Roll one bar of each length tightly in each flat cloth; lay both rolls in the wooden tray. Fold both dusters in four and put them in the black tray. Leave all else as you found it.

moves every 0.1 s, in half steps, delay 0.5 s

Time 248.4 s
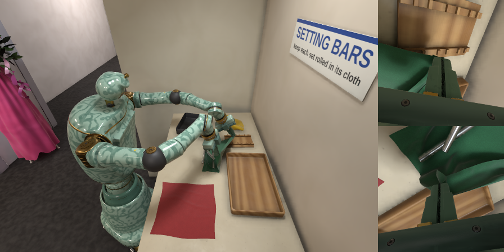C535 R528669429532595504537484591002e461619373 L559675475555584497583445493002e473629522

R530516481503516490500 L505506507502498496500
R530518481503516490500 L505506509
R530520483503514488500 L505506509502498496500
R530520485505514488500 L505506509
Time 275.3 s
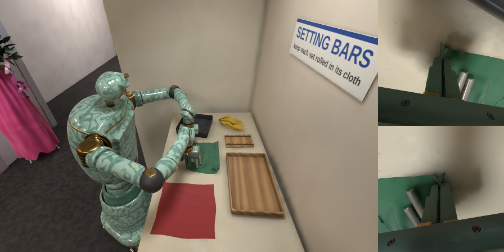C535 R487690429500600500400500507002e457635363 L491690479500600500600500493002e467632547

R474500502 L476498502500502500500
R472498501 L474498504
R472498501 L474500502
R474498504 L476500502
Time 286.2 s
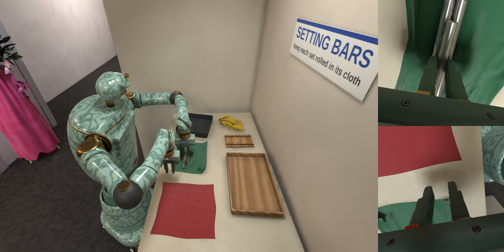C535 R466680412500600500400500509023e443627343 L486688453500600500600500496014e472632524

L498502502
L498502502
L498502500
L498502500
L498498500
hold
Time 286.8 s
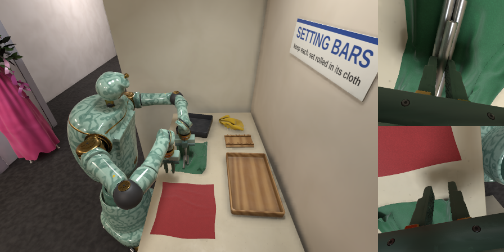C535 R466680412500600500400500509023e443627343 L486689453500600500600500496014e472633524

hold
hold
hold
hold
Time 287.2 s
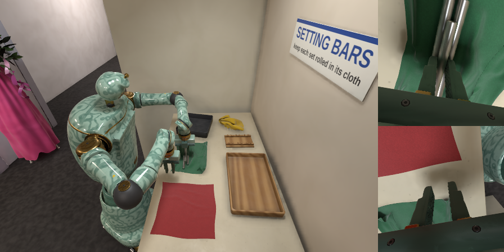C535 R466680412500600500400500509023e443627343 L486690453500600500600500496014e472633524

hold
L500498500498500500507
hold
L498498500500500500510
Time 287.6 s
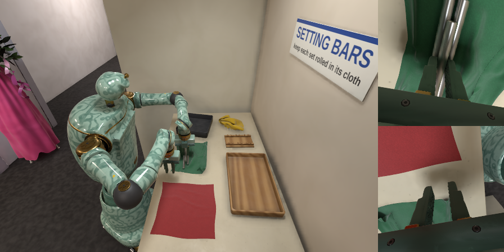C535 R466680412500600500400500509023e443627343 L486690453500600500600500496014e472633524

L498498500500500500504
hold
hold
hold
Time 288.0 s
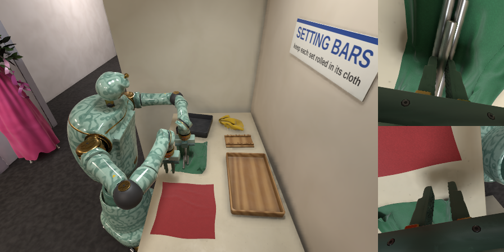C535 R466680412500600500400500509023e443627343 L486690453500600500600500496014e472633524

hold
hold
R501502514500498500500 L500488502
R503504530500494500500 L500478504
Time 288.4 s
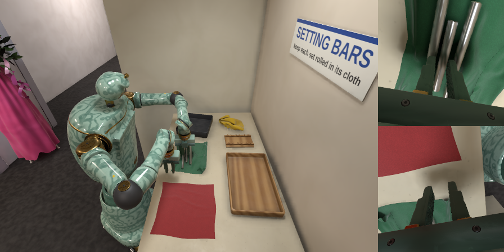C535 R466680412500600500400500509023e443627343 L486689453500600500600500496018e472633524

R505506537 L497474510
R503508536 L492476519500500500503
R503508534 L487482533
R505508535 L482490545
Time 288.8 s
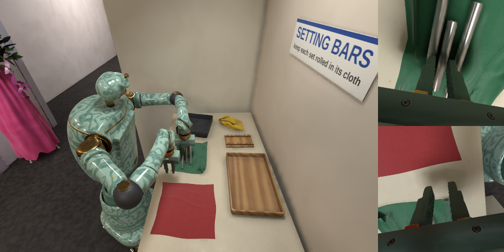C535 R466680412500600500400500509023e443627343 L486689453500600500600500496018e472633524

R505508537 L481492551500502500500
R505508537 L479494552500502500503
R505508535 L477498550
R503508534 L474504546
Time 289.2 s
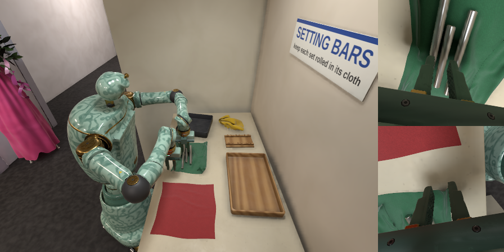C535 R467682420500600500400500506023e448628348 L485684456500600500600500496021e472630527

R503510534 L468510541
R503508532 L465516535
R502504522 L476512520
L491504507
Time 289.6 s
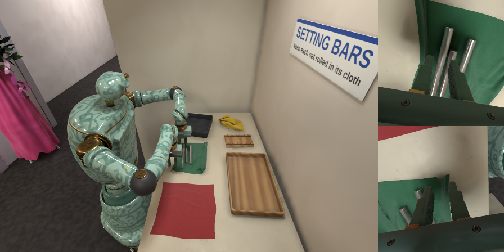C535 R468684428500600500400500506023e454629357 L480683468501600499600499495024e470630540

hold
hold
hold
hold
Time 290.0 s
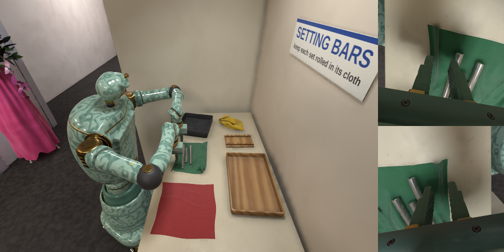C535 R469686434500600500400500506023e457629362 L474686475501600499600499495024e468632547

R502508498 L500508500
R506516499 L500516500
R506518499 L500518500
R502516500 L500516500
R500514500 L500514500
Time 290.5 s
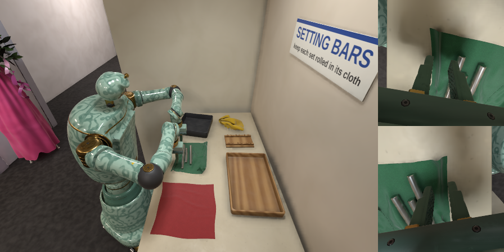C535 R469686434500600500400500506023e458630362 L474686475500600499600500495024e468632547

R500510500 L500510500
R500510500 L500510500
R498510500 L498510500
R498506500
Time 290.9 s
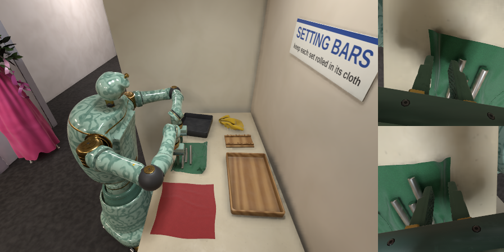C535 R470689434500600500400500506023e458632362 L474689475500600500600500495024e468633547

hold
hold
R498500500 L500500500
R498502500 L500502500
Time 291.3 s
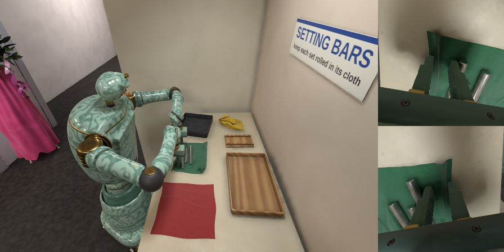C535 R470692434500600500400500506023e457634363 L474692475500600500600500495024e467635547

R500504500 L498504500
R500504500 L498504500
R498504500 L500504500
R498504500 L500504500
R500504500500500500496 L500504500500502500496
R502504500
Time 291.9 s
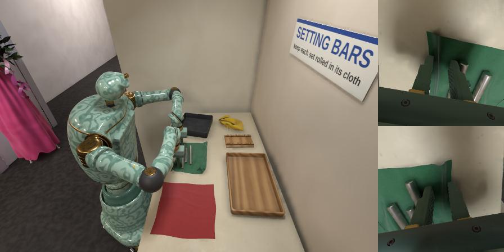C535 R470692434500600500400500506023e457634362 L474692475500600500600500495024e467636547

R502506500500500500497 L502504500500500500494
R502506500
R502504500500500500496 L502504500500500502497
R504504500 L504504500
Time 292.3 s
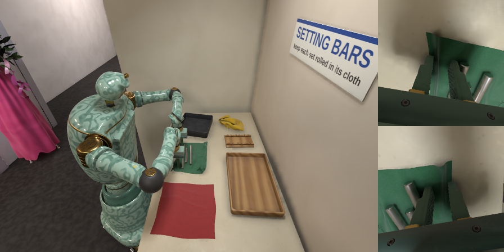C535 R470693434500600500400500506023e457635362 L474693475500600499600500495024e467636547

R504504500500500500497 L504504500500500500497
L504502500
R502504498500500500497 L502504500500500500497
R504504498 L504504500
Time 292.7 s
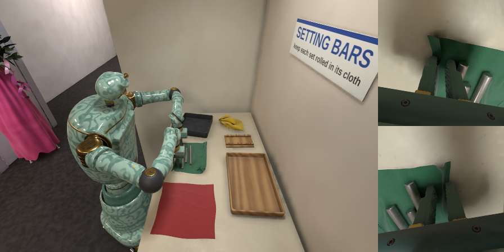C535 R470693434500600500400500506016e457635363 L474693475500600499600500495014e467636547

R504504498500500500504 L504504500500500500504
hold
R504504498498500500497 L502502500500500500497
hold
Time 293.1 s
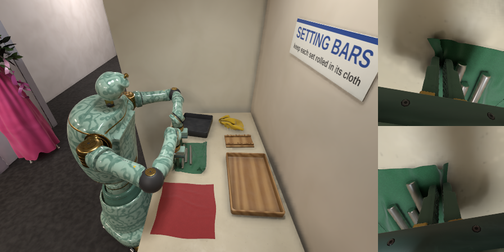C535 R471693434500600500400500506009e457635363 L475693475500600499600500495007e467636547

R502504500500500500500 L502504500
R500504500500500500504
hold
L500504500500500500504
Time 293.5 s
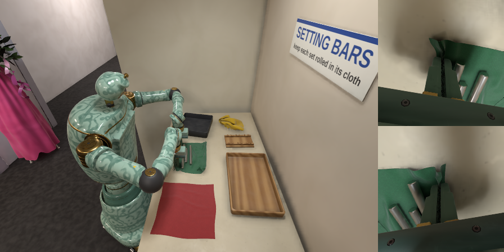C535 R472693434500600500400500506002e458635363 L476693475500600499600500495003e467636547

hold
hold
hold
hold
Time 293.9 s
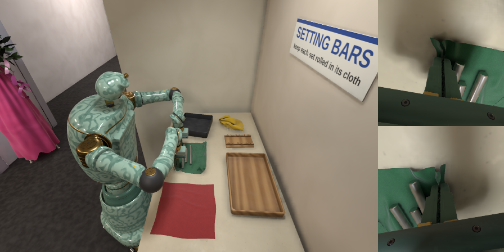C535 R472693434500600500400500506002e458635363 L476693475500600499600500495002e467636547

R502498500500500502500 L502498500500500502500
R504492498502500504500 L504492500502500504500
R504486498501500506500 L504488500501500506500
R502484498501500506500 L502486500501500506500
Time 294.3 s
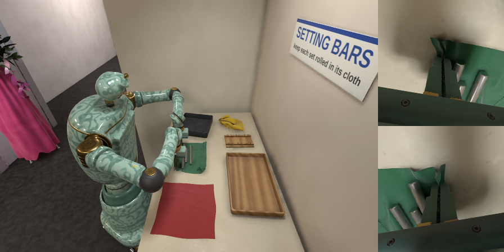C535 R472693434500600500400500506002e458635363 L476693475500600499600500495002e468636547

R504484500501500506500 L504488500501500508500
R506486499501500508500 L506488501501500508500
R508488499501498510500 L506488499501500510500
R508490501501500510500 L506490499501500510500
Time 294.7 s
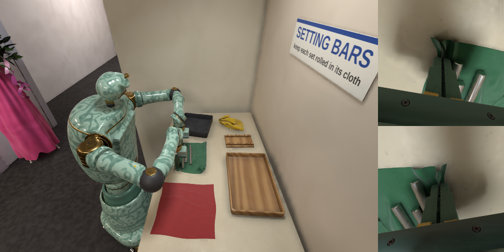C535 R473693434498600500400498506002e458635363 L477692475498600500600502495002e468636546

R508490501501500512500 L506492499501500512500
R508490499501500512500 L508492501501500512500
R510492499501500512500 L508492501501500512500
R510492499501500512500 L508492501501500512500
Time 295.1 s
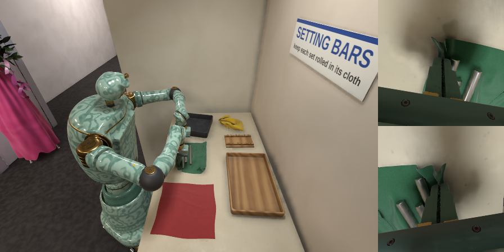C535 R474690434492600501400492506002e458633363 L478690475492600501600508495002e468634545

R510494499501500512500 L508494499501500512500
R510494499501500510500 L508494499499500512500
R510496501501500512500 L510496499501500512500
R510496501501500512500 L510496499501500510500
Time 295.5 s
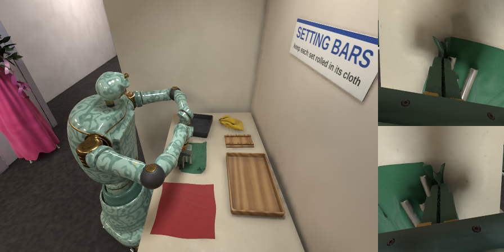C535 R476688434484599501402484505002e459632365 L480688474484599501598516495002e469633543

R510498499501500512500 L510498499501500510500
R510498499501500510500 L508498499501500512500
R512498499501500510500 L510498501501500512500
R512500499501500512500 L510498501501500510500
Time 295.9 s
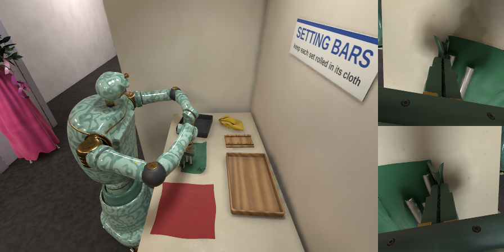C535 R478687433475597502403475505002e460631367 L481687474475597501597526495002e469633541

R510500499501500510500 L510498499501500510500
R510502499499500510500 L510500499501500510500
R512502499499500510500 L508502499499500510500
R512502499501500508500 L508502499499500508500
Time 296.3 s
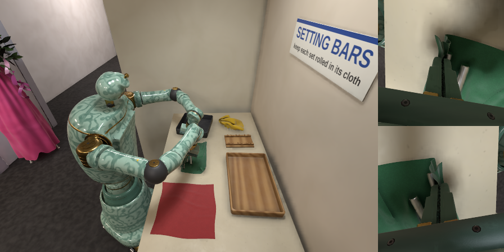C535 R481686434467594503406467505002e461631370 L484687474466594502594534495002e470632538

R510502499501500508500 L510502501501500508500
R510502499501500508500 L510500499501500510500
R512502499499500508500 L508500499501500510500
R512502499499500508500 L508500501501500508500
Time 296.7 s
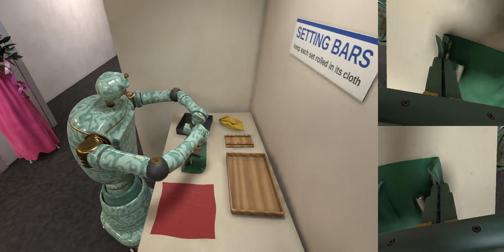C535 R484687433458591502409458505002e462632374 L486687474458591502591542495002e471632534

L504500500
R500500500500500502500 L502500500
R498498500
hold
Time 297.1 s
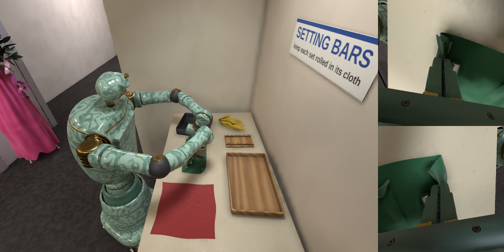C535 R486687433452588503412452505002e464632378 L489687474452588503587548495002e472632530

hold
hold
R498498500500500498510 L498498500498500500510
R496498500500500496500 L496498500498500498500
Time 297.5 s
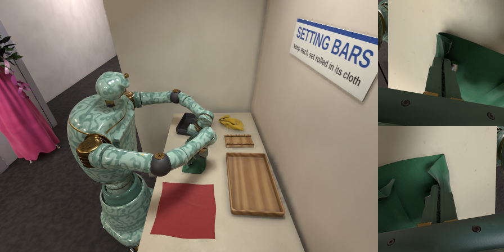C535 R487687433450587503413450505002e464633380 L489687474450587503587550495002e472631528

R496498500500500496500 L496498502500500496500
R496496500500500496506 L496498502501500494506
R496496500500500496500 L496496500501500494500
R496496502500500496506 L496496500500500496506
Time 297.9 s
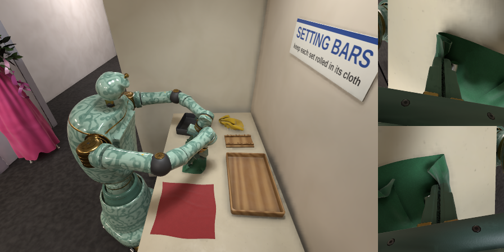C535 R487687433450587503413450505002e464633380 L489687474450587503587550495003e472631528

R496498502498500496500 L496496500500500496500
R496498500499500494500 L498498500498500496500
R496498500 L498498500
hold
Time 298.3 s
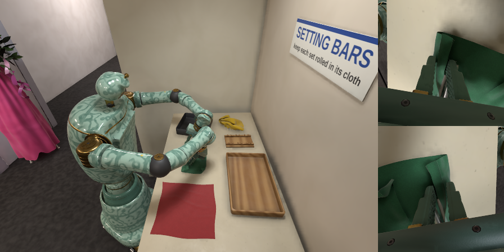C535 R487687433453588503412453505018e464632378 L489687474453588503588547495018e472631530

hold
hold
R502500500499500490500 L502500500499500488500
R506502501498500480500 L506502501500500478500
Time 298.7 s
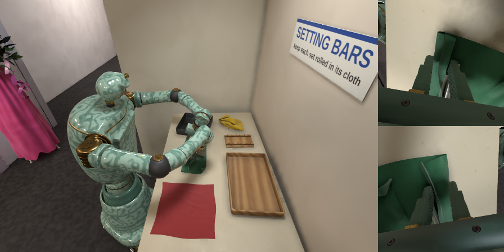C535 R486687433456590502410456505024e463632376 L489687474456590502589544495024e472631531

R506502499498500474500 L508502501498500474500
R508502499498500474500 L510502499498500474500
R508504499498500474500 L512504499498500474500
R510502501498500474500 L512504499498500474500
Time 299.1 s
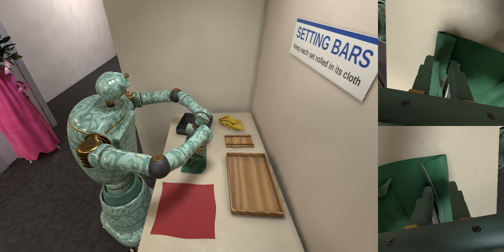C535 R486687433457590502410457505024e463632376 L489687474456590502590544495024e472631532

R512502499498500474500 L514502499498500474500
R516502499498500474497 L516502499498500474497
R518504498498500478497 L520504500498500476497
R518504498498500482500 L520504500500500482500
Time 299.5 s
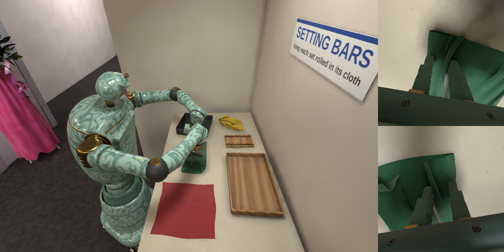C535 R488688433477597501403477506024e461632371 L491688474476597502597524495024e471631537

R516502497499500488500 L518502498499500490500
R516500497 L516500497
R518500500 L516500499500500498500
R518500500 L516500499
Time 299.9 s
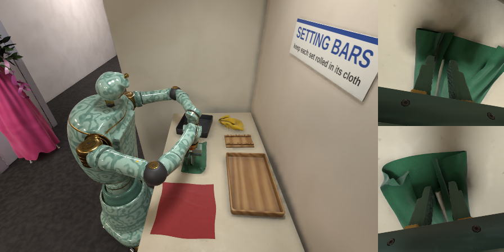C535 R491688433493600501400493506021e460633369 L494688474493600501600507495021e470631539

R516498499 L516498499
R516498497500500500503 L518498498
R518494498 L522494498
R520492498 L528490499500500500503
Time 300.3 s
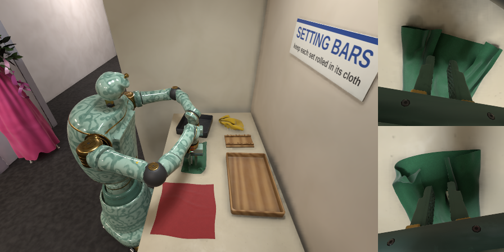C535 R495689432500600500400500506021e460633368 L498689473499600500600501494021e470631540

R520488500 L530488499
R520488500 L530488499
R522488498 L530488497
R520488498 L528488497
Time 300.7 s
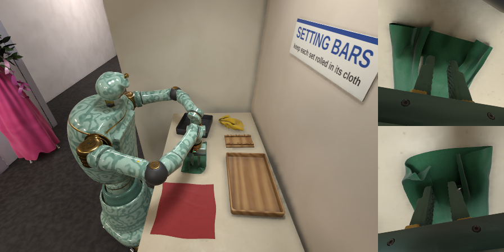C535 R499689432500600500400500506024e461634370 L502689473500600500600500495021e470631538

R512490499 L518492500
hold
hold
hold
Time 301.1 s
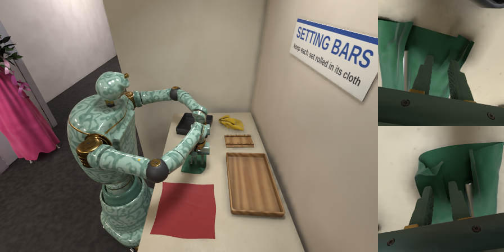C535 R504687432500600500400500506024e462633372 L509686473499600500600501494024e471629535

R500508504 L501506494
R501518510 L503514488
R501520510 L505520486
R499518506 L503518490
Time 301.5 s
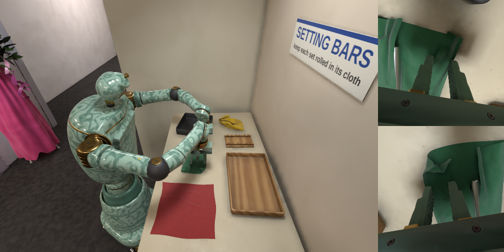C535 R506685432500600500400500506024e462632374 L512685473499600500600501494024e472628532

R498514502 L501514494
R498512500 L500510498
R498510500 L500510500
R498510500 L498510500
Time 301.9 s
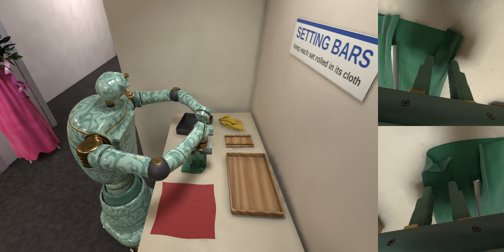C535 R506688433500600500400500506024e463633375 L513687471500600500600500494024e472629531

R498506500 L498508500
hold
hold
hold
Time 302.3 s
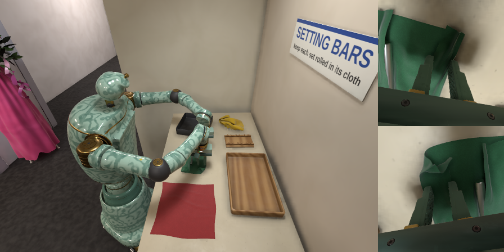C535 R506691434500600500400500506024e463635375 L513690470500600500600500494024e472631529

R500500500
R500502500 L500500500
R498504502 L500502500
L498504500
R498502500500500500497 L498504500
R500504500500500500496
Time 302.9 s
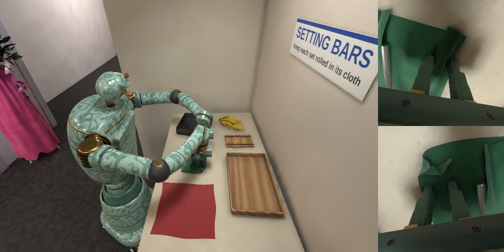C535 R506692434500600500400500506024e463636375 L513692470500600500600500494024e472632529

R500504500500500500504 L500502500500500500494
R500504500 L500504500
R502504500 L502504500500500500497
hold
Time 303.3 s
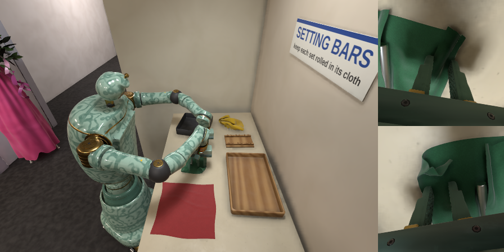C535 R506693434500600500400500506024e463637375 L513693470500600500600500494024e472633529

R502504500500500500494 L502504500500500500497
R504504498 L504504500
R504504498500500500497 L504504500500500500497
L504502500
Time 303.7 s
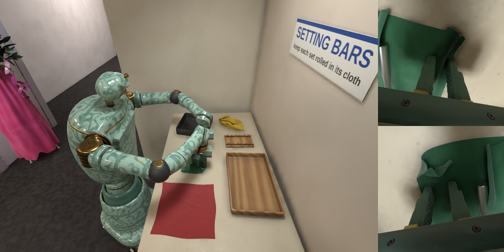C535 R506693434500600500400500506022e463637375 L513693470500600500600500494015e472633529

R502504500500500500497 L504504500500500500497
R504504500 L504504500
R504504498500500500504 L504502500
R504504498
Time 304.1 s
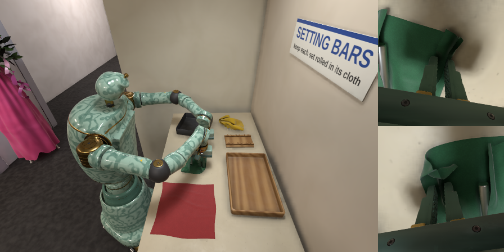C535 R507693434500600500400500506009e463637376 L514693470500600500600500495009e472633528

R504504498500500500497 L504504500500500500497
L502504500500500500504
L502504500500500500504
R500504498500500500504
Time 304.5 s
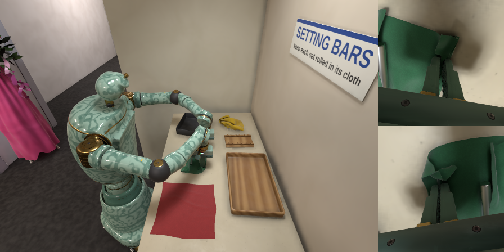C535 R508693434500600500400500506002e463637376 L514693470500600500600500495006e472633528

hold
hold
hold
L500502500
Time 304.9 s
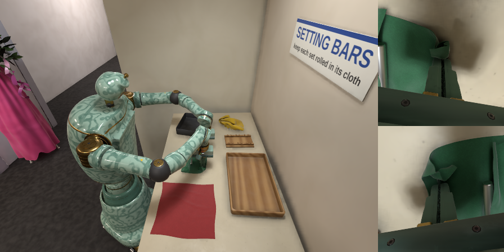C535 R508693434500600500400500505002e463637376 L515693470499600500600501495002e472633528

hold
L502504500
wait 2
R506492499 L502492500
R512478499 L504480500500502498500
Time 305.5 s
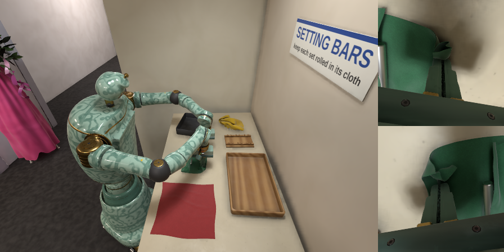C535 R508693434500600500400500505002e463637376 L515693470499600500600501495002e472633528

R512468501 L502472500
R508466501498502500500 L498468500
R502468500 L496468500
R498468500 L494468499
